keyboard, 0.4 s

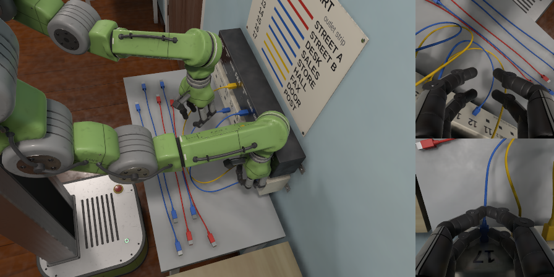R 194 808 386, -1 100 0, -27 0 96, 0, tips 19 -2 146, 18 6 147, -18 10 146, -18 -13 146. L 32 724 541, 1 100 0, -77 0 64, 21, tips 18 19 146, 18 -18 147, -18 -19 147, -18 19 147. Base. Camera 925, 8 84 54, 100 -10 0

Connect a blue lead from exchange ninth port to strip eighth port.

R> d4 r1 w1 L> a1
